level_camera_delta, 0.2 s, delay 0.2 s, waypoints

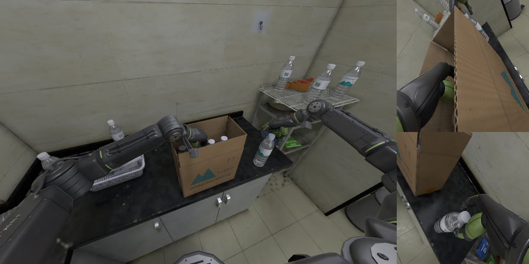R 364 456 479, 1 100 -2, -77 2 63, 49, tips 15 15 124, 24 79 125, 6 79 125, -10 40 66, -21 40 59. L -2 448 403, -5 98 19, -81 7 -58, 20, tips 15 -29 124, 24 -63 125, 5 -65 125, -10 -43 56, -22 -42 51. Base. Head -12 41. Camera 1443, 0 65 76, 100 0 0

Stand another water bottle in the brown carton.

R500500499500500500477t500511500i499492500m500492499r500500500l500500500 L500500500501500500511t500506500i500494500m501494501r500500500l501501501 B500501500
